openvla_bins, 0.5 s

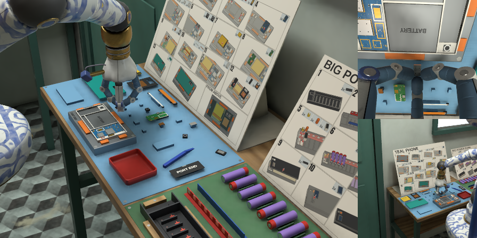R -150 -33 1318, 1 84 54, -2 -54 84, 7, tips 0 -14 133, 12 7 133, -6 3 132. Base. Camera 717, 0 -85 -53

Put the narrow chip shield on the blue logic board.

114 157 83 129 129 129 6 128 128 128 128 128 128 128 128 128 128 128 128
